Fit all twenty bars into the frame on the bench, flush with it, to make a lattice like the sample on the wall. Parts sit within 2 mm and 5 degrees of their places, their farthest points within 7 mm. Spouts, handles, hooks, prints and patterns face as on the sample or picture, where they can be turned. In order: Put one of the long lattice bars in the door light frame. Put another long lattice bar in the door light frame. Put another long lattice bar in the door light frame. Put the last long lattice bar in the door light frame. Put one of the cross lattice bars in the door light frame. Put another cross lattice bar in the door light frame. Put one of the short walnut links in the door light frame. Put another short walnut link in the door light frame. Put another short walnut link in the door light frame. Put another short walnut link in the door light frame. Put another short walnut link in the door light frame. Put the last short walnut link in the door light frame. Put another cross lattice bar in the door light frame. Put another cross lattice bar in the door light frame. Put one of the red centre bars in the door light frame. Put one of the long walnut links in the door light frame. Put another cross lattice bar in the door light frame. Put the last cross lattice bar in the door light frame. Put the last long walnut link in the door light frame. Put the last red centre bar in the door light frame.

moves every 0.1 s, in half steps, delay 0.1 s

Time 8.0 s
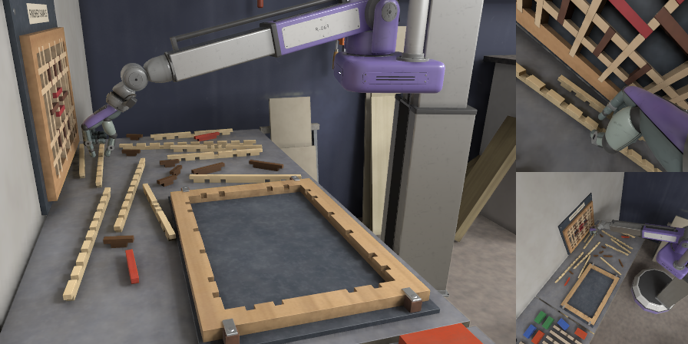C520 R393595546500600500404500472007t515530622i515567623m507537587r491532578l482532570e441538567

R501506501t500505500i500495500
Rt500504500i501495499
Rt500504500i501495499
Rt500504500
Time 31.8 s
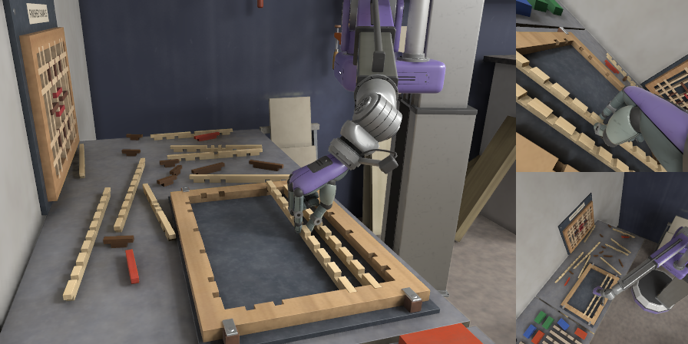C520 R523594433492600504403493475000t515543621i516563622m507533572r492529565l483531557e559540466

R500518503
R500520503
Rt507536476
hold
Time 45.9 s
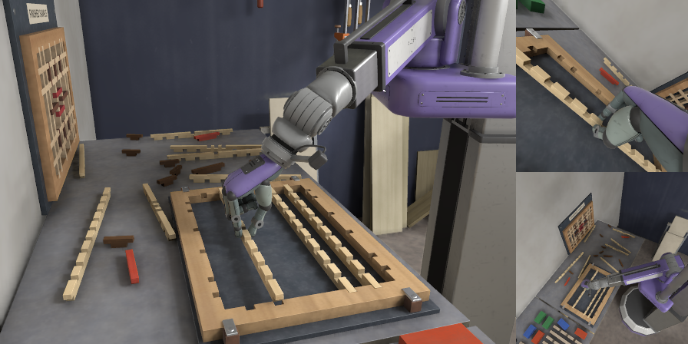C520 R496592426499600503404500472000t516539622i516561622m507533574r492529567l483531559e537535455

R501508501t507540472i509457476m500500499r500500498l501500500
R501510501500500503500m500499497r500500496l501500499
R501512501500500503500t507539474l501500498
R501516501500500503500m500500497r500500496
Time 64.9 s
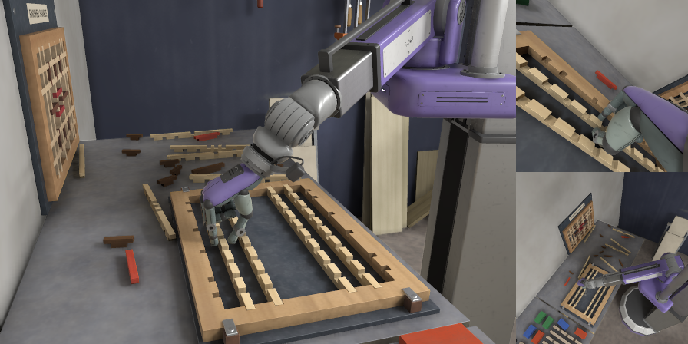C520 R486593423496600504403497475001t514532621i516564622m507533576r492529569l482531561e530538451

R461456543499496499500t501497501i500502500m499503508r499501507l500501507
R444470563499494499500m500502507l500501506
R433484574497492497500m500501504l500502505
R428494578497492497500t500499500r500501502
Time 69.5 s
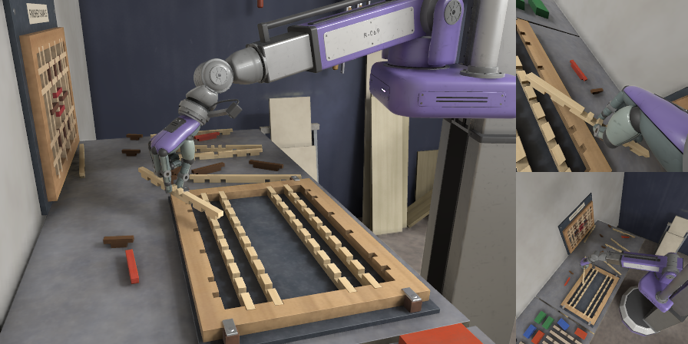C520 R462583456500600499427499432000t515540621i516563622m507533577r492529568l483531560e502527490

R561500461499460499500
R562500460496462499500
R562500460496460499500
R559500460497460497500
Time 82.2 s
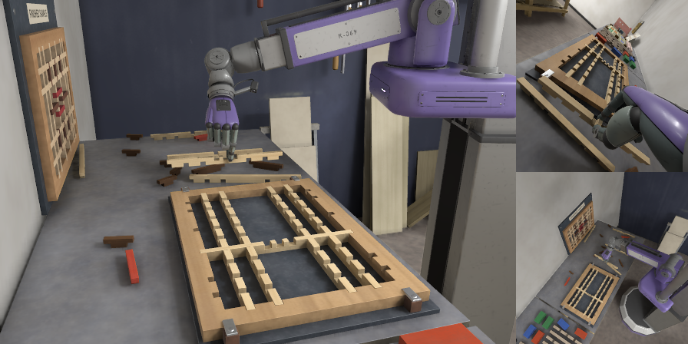C520 R485583506499600498513498401000t515538622i516561622m507533575r492529569l483531561e503527534

R535498396497494500500
R536498395496494501500
R537500394
R539500395497496500500
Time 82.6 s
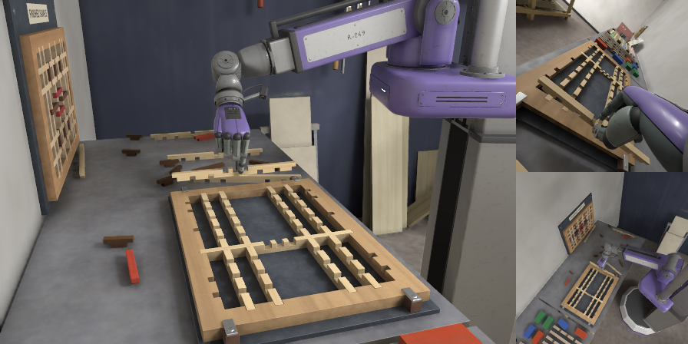C520 R492583482498600497518497402000t515538622i516561622m507533575r492529569l483531561e508527517

R542500395497494500500
R543500399496494501500
R544502398496494501500
R543506405
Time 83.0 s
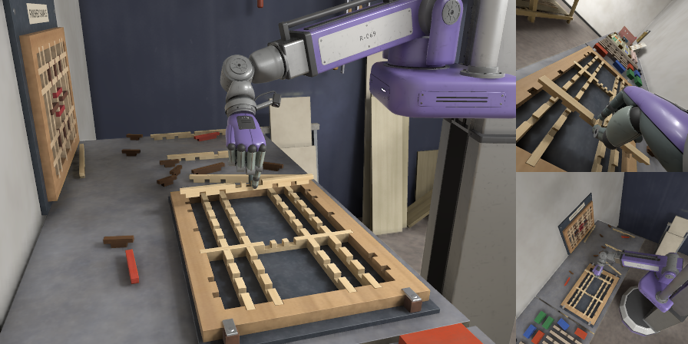C520 R500583461498600496521496402000t515538622i516561622m507533575r492529569l483531561e514527500

R539510415497496500500
R528518440497496500500
R514526469
R504526490
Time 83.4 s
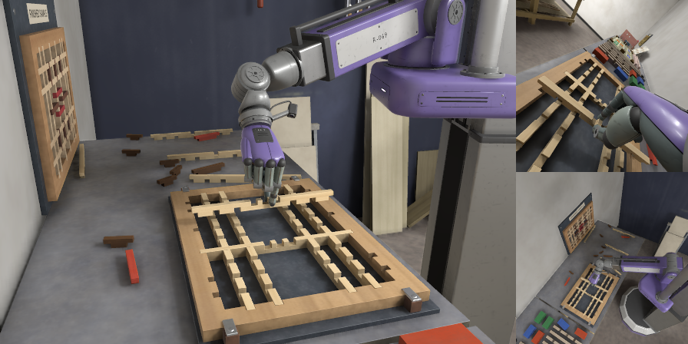C520 R508585444498600495524496403000t515538622i516561622m507533575r492529569l483531561e519529487

hold
hold
hold
hold
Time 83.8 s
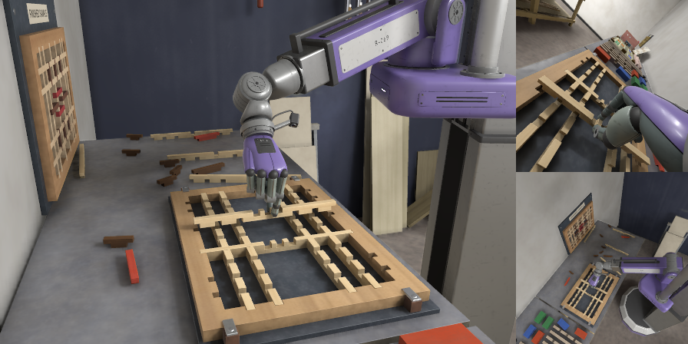C520 R508589443498600494525495403000t515538622i516561622m507533575r492529569l483531561e519533485

hold
hold
R500498503
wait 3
R500502503503500503500t502506498r500500498
R501506501506500503500
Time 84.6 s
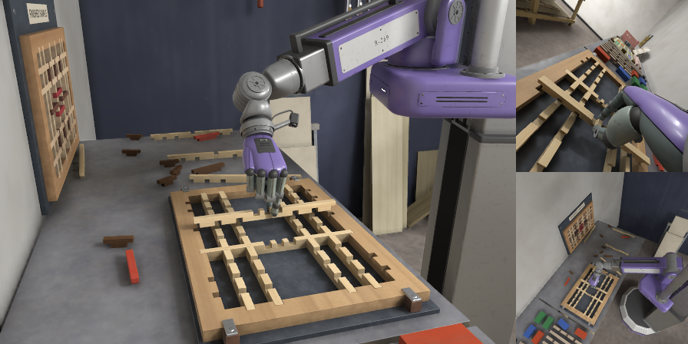C520 R508589443498600494525495403000t515538622i516561622m507533575r492529569l483531561e519533486

R501510501
R500512500
R499510501
R501508501
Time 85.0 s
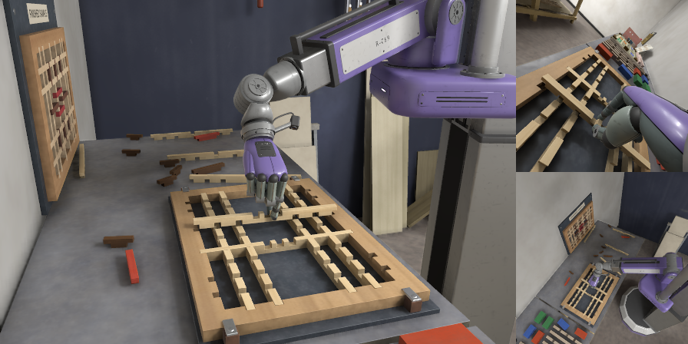C520 R508590443497600497525498403000t516538622i516561622m507533575r492529568l483531561e519534485

hold
hold
hold
R500492503
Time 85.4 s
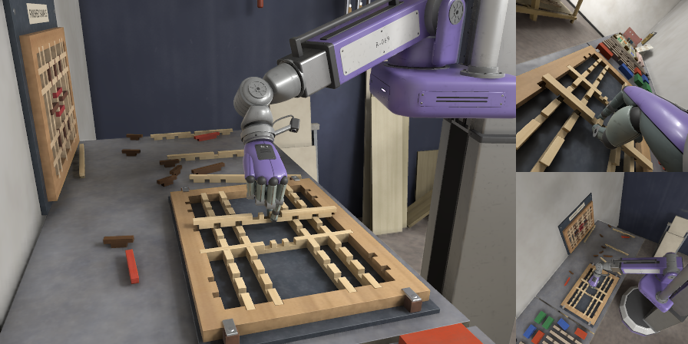C520 R508592443497600497525497403000t517538622i516561622m507533575r492529568l483531561e519534484

R500484503t500505498i501494499
R501484501
hold
hold
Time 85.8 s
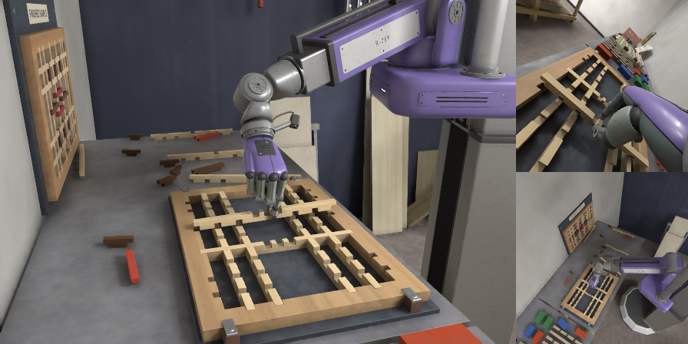C520 R508590443497600497525498403000t516538622i516561622m507533575r492529568l483531561e519533485

hold
hold
R500500500500498503500
R500506500
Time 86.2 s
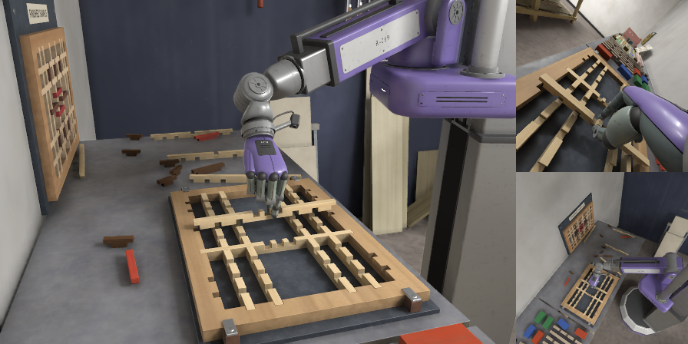C520 R508590443497600497525498403000t516537622i516561622m507533575r492529568l483531561e519533485

R500512500
R500512503
R500510503
hold
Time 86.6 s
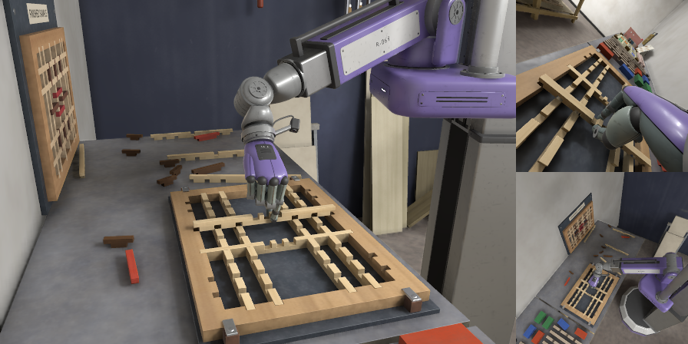C520 R508592443496600497526498403000t516538622i516561622m507533575r492529568l483531561e519534484

hold
hold
R501506501t502516494i502485496m500500501r500500499l501500502
R501510501500500503500t504529485i505471488l501500501
R501512501t506540473i508459477m500500498r500500497l501500500
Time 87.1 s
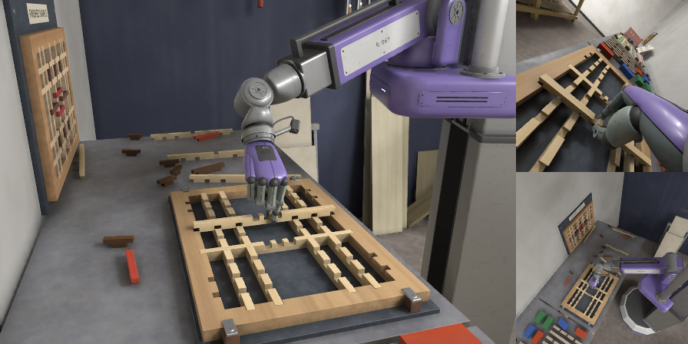C520 R508592443495600497525498403000t516538622i517560622m507533576r492529568l483531561e519535484

R500512503499500501500m500500496l501500498
R500512503t506540473i509459476r500500496
R500516503499500499500i509458476m500499497r500500496l501501498
R500514503t507540473
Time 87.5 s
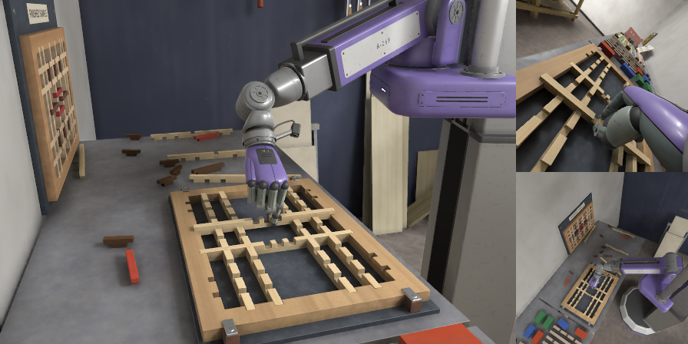C520 R508595443494600496525498403000t516540621i516560622m507533573r492529566l483530559e520537485

R499510504497500500500
R500512503
R500512503
R500514503
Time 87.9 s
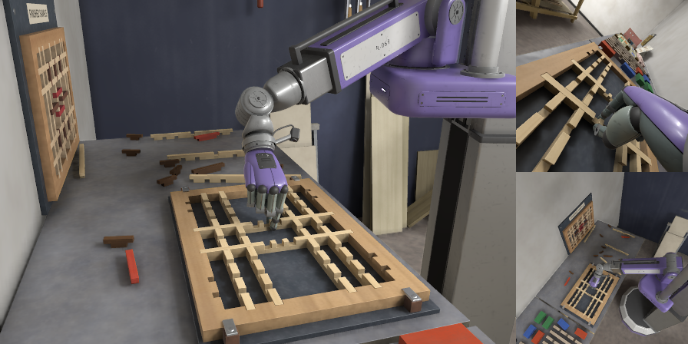C520 R508596443495600495525496403000t516540621i516560622m507532571r493529565l483531557e519539485

Rt507538474i510457475m500500499r499500498
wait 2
R500504500t503521489i504476491r500500499
R500498500t500499500i500499500m500500501r501500500l501500500
R500496500i499501500l501500500
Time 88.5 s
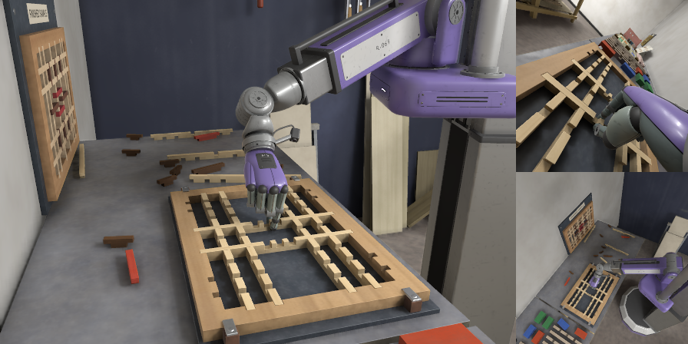C520 R508596443495600495525496403000t516540621i517561622m507532570r492529564l483531557e519539485

R500496503i499501500l500500501
R500496503t500501499i499500500r499500500l500500501
Rt500501499i500501500
Rt500497499i499503500
Ri499504500
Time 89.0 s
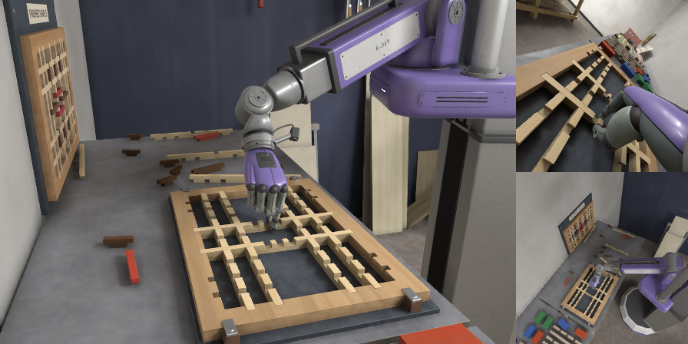C520 R508596443495600495526496403000t516538621i516564622m507532571r492529565l483531557e519538485

hold
R501494501t500496501i500501500m500500505r500500504l500500502
R501476501t499496502i500498500m500500507r499501507l500499506
R497458506i500497500m500502510r499501505l500501510
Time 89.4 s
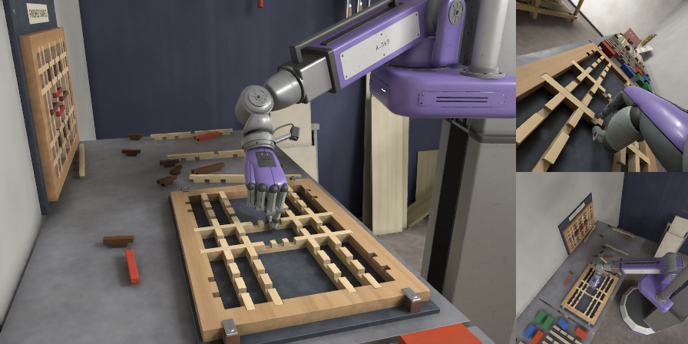C520 R508595443495600495525496403000t516534620i515566623m507532574r492529567l483531559e519538485

R483452528r499500503l500500505
R465460553500498497500t500497500i500501500m500501505r500501503l500500502
R448472575m499502505r500501503l500501502
R441486585501498499500t500498500m499502504r500501503
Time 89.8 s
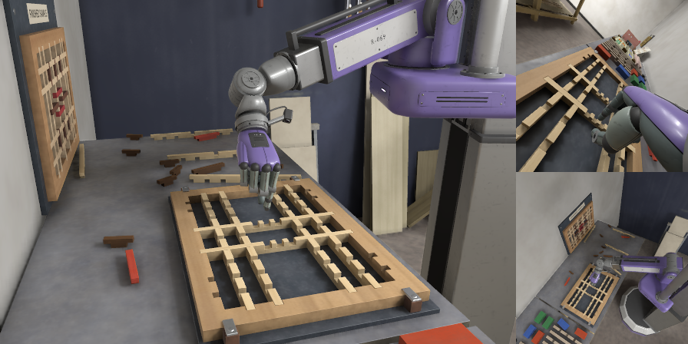C520 R503587450496600495526496404004t515530622i515565623m507534583r492530573l482531565e517531490

R437494592503498500500r500501503l500501502
R436496594l500501502
R434498592504498499500r500500502l500501504
R436500591
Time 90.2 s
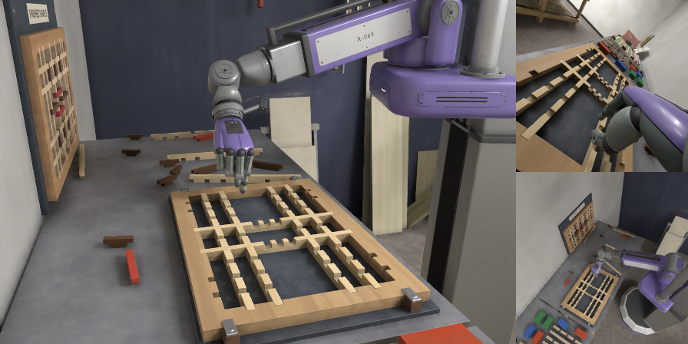C520 R491585468496600495527496404007t515529622i515566623m506536586r492531577l482532567e506530503

R436500594504496499500l500500502
R437500592l500500501
R437498592
R437500592501498499500
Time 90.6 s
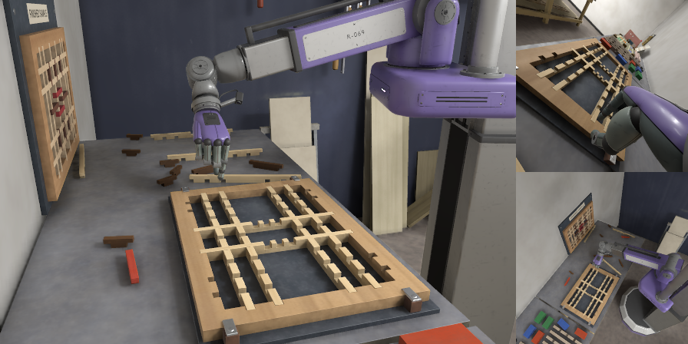C520 R478586486497600497529498404007t515529622i515566623m506536586r492531578l482532570e494530517

R437498592
R436500591503498500500
R437498592504498499500
R437500592
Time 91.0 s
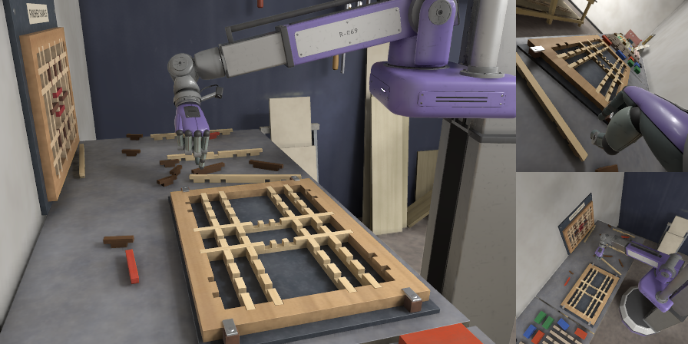C520 R466586504498600497530498405007t515529622i515566623m506536586r492531578l482532570e481530531

R437500592503496500500
R437502592503496500500
R437502592
R440506590503498500500
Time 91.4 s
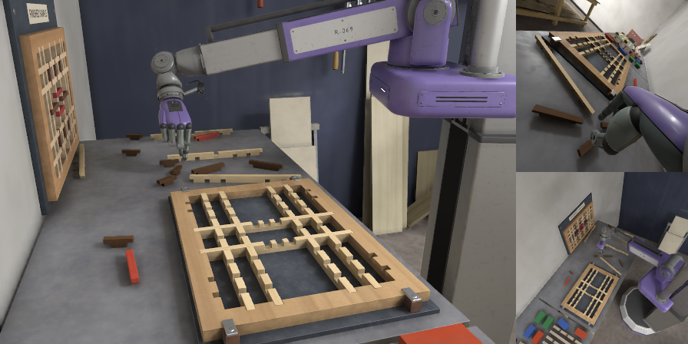C520 R455586520499600498532499405007t515529622i515566623m506536586r492531578l482532570e468531546

R445510581503498500500
R455514565
R469520546
R485524527
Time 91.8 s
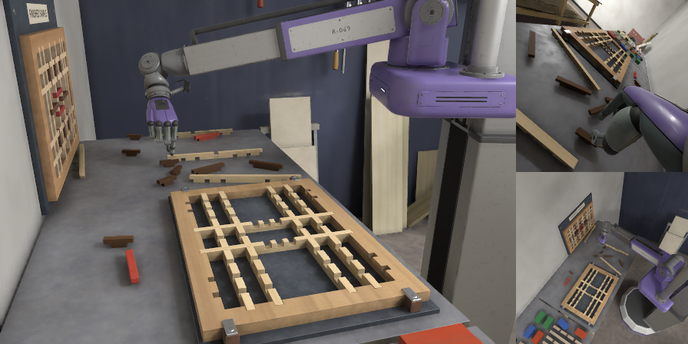C520 R443589537500600499533499406007t515529622i515566623m506536586r492531578l482532570e456533559

R494518511
hold
hold
R503498500501500499500
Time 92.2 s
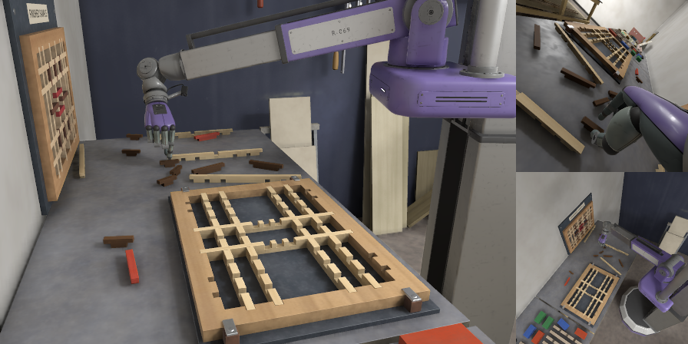C520 R441592540499600500533500406007t515529622i515566623m506536586r492531578l482532570e453536562

hold
hold
R501512501
R501524501500502500500t500502500i500498500
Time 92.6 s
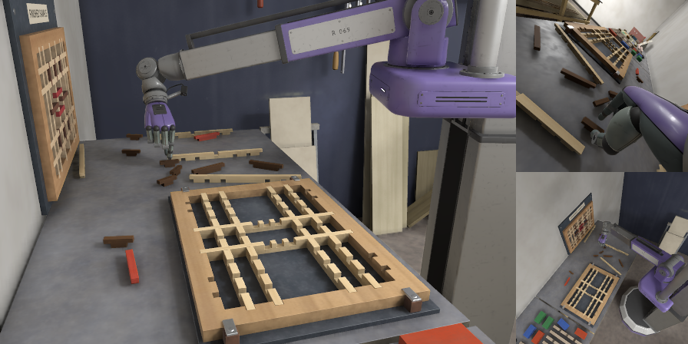C520 R441592540500600500533500406007t515529622i515566623m506536586r492531578l482532570e453536562

R501526501t500505500i500495499
R501516501i501495499
R501508501t500504500
Rt500504500i500502500
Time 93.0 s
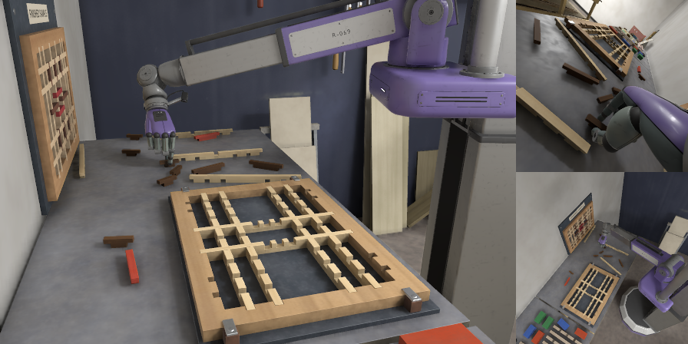C520 R441597540500600500532500405000t515533622i516561622m506536586r492531578l482532570e453540562

Rt500504500i499504501
Rt500504500
Rt500504500
Rt500504500i500498500
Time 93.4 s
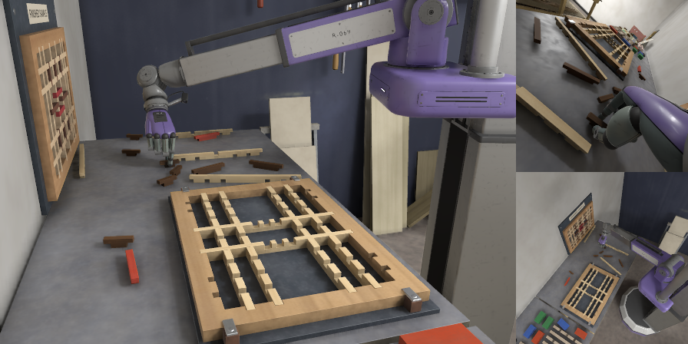C520 R441597540500600500532500405000t515537622i515564622m506536586r492531578l482532570e453540562

Rt500504500i501496499
Rt500503500i501495499
Rt500505497r500500499
Rt501511495i501492498m501499496r500499496l501499497
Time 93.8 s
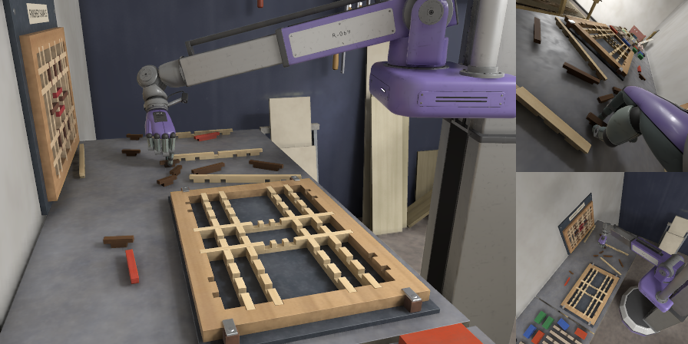C520 R441597540500600500532500405000t515538623i516563622m506536587r492531578l482532570e453540562

Rt502515493i502487497m501498496
Rm500498496r500499496l502499496
Rm500498496r500499496l502500496
Rm500498496r500499496l502500496
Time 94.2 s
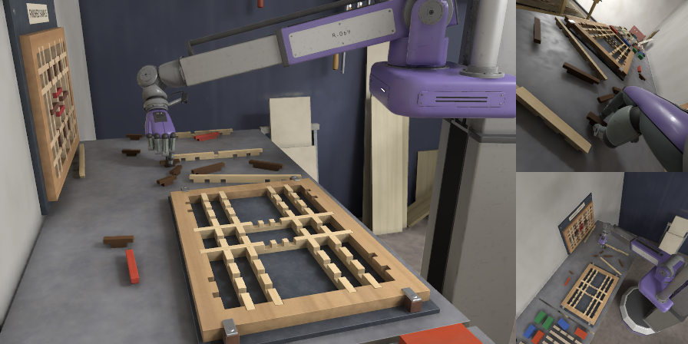C520 R441597540500600500532500405000t516540621i516562622m506535584r492530574l483531566e453540562

R503498500t501513495m500498496r500499496l501499496
Rm500499496r500499496l500499496
Rm500499496r500499496l500499496
R503496500m501499496r500499496
Rm501499496r500499496l501501498
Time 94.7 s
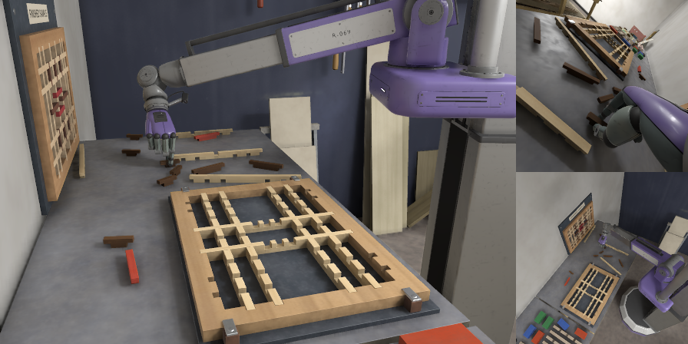C520 R442597540500600500532500405000t515540621i516562622m506534580r492529570l483530560e453540562

Rm500499496r500500496
Rm500499496l500501499
R501486501m500499496
R501464501t502513495m500499496r500501497
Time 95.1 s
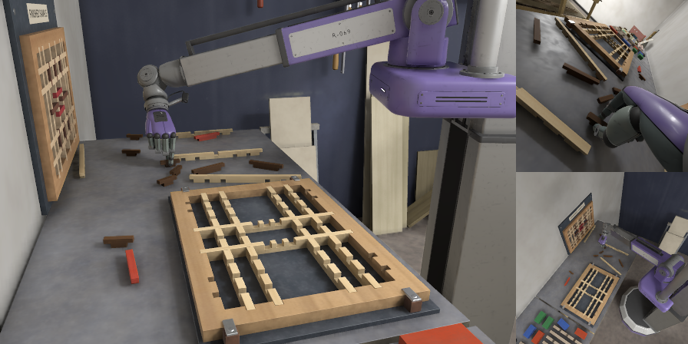C520 R442597539500600500532500405000t515541621i516562622m507533576r492528566l484531557e453540561

R508450486i501487497m500499496
R522446460
R536460429500502500500
R547474409499504501500
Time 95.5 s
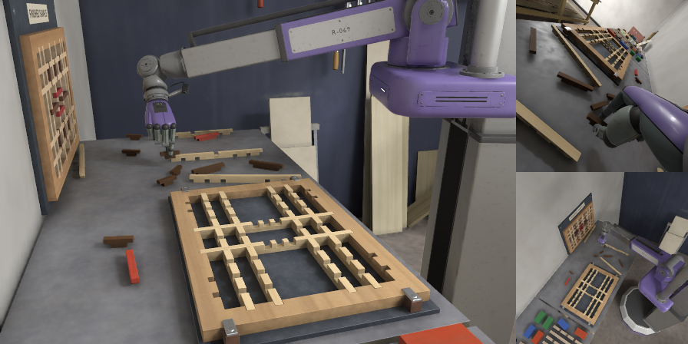C520 R443589536500600500532500405000t515540622i516562622m507532571r492529564l483531556e455533558

R551488396497504500500
R553494395
R550498395497502500500
R551498396497504500500
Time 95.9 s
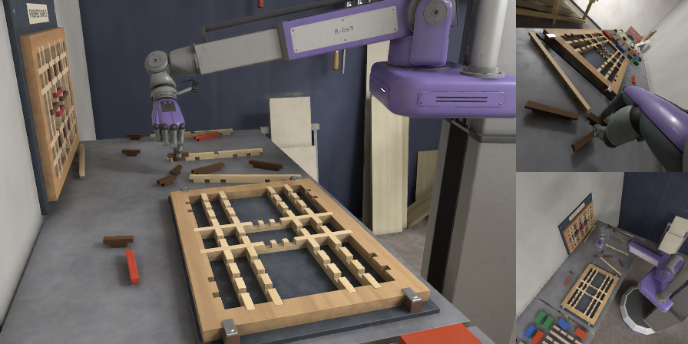C520 R451586519500600500530500405000t515540622i516562622m507532571r492529564l483531556e465530542

R553498395
R553498395497504500500
R553498395
R551498396497502500500
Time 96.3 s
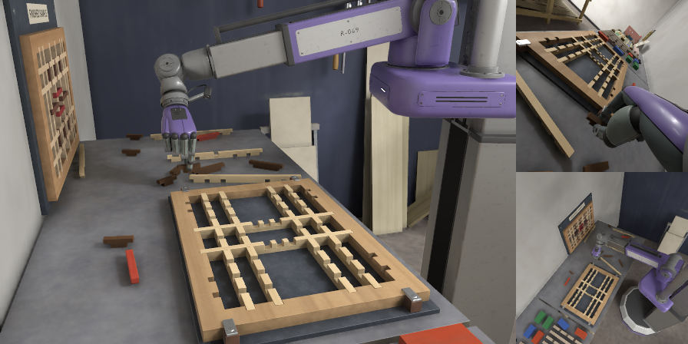C520 R461586498500600499528499404000t515540622i516562622m507532571r492529564l483531556e475530525

R553498395497502500500
R553498395497504500500
R551500396497504500500
R551502396497504500500
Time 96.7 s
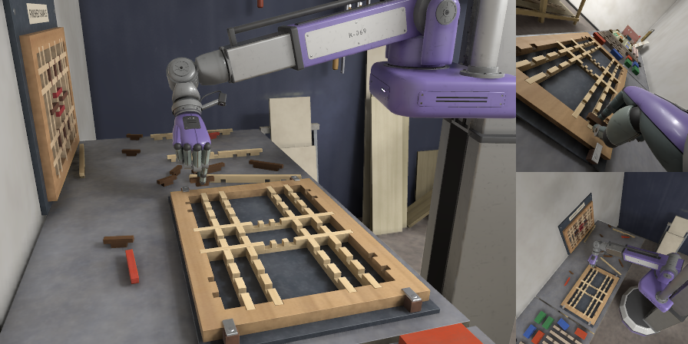C520 R472586474500600499526499404000t515540622i516562622m507532571r492529564l483531556e485530508

R547502403
R543504413497502500500
R531508435497502500500
R521516459497502500500
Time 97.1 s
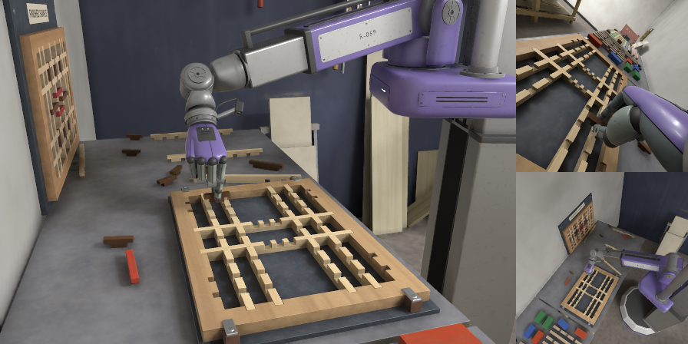C520 R482587454500600498525498403000t515540622i516562622m507532571r492529564l483531556e493531492

R511514477
R506508491
hold
hold
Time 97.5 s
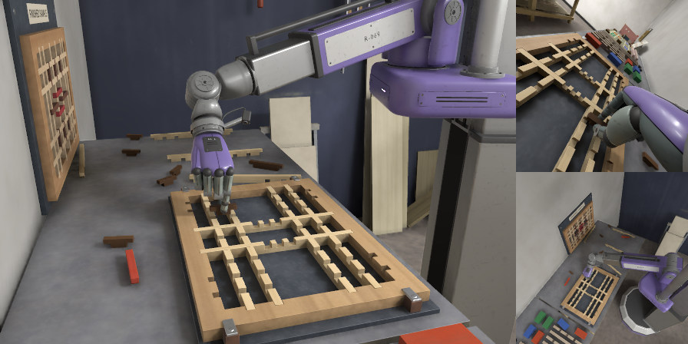C520 R484589448500600497524497403000t515540622i516562622m507532571r492529564l483531556e496533487

hold
hold
R500502503500502500500
R501504504501502501500
R503508503
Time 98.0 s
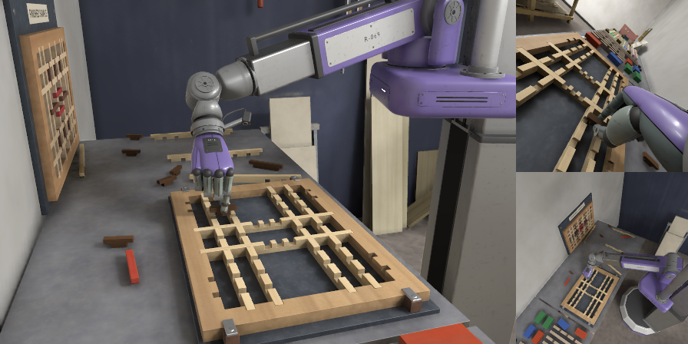C520 R484590448500600497523497403000t515540622i516562622m507532571r492529564l483531556e496534487

R501510501
R500512500
R500512503
R501510501
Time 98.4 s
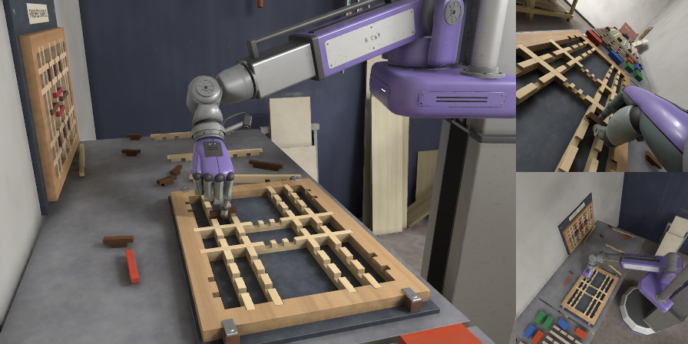C520 R484592448500600498523498403000t515540622i516562622m507532571r492529564l483531556e496535487

hold
hold
hold
R500502503t505523488i504479493m500500501r499500500l501500502
R499504501499502499500t506533479i506467485
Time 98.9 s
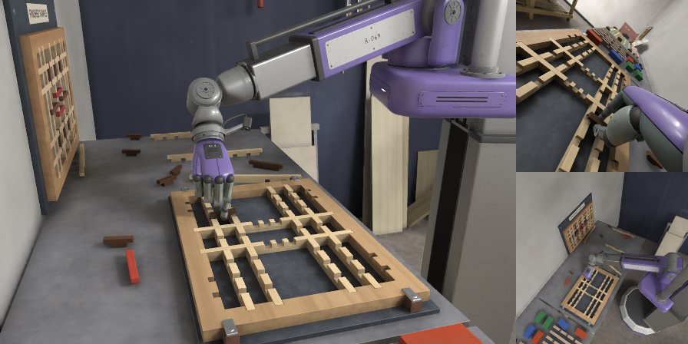C520 R484593448499600497523498403000t515540622i516562622m507532571r492529564l483531556e496536487

R500506503497506500500t506534478i506465483m500501500r499500499l501500501
R501508504497508500500t506535478i506463482m500500499r500500498
R501508501t506534479
R501510499500500500500
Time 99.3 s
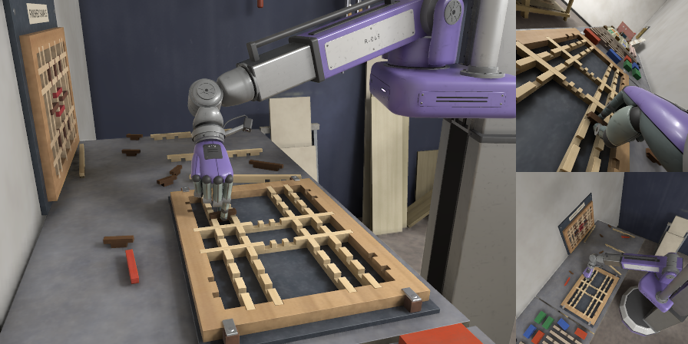C520 R484593448500600496520496402000t515542621i517562622m507533571r492529565l483531557e497537488

R500510500501494501500
R500510503500492500500
R500514503
R501516501500500500500
